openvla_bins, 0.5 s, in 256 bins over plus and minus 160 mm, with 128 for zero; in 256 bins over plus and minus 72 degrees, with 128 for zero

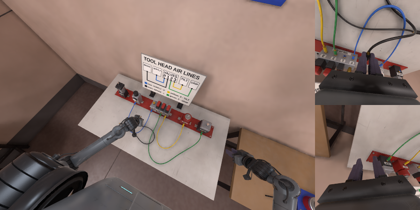R 500 317 718, -5 0 100, -99 11 -5, 32. L -143 118 844, 9 1 100, -97 -21 9, 12. Base. Camera 949, 0 -40 -91

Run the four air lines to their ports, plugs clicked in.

128 128 128 128 128 128 86 192 93 137 128 136 146 1 128 128 128
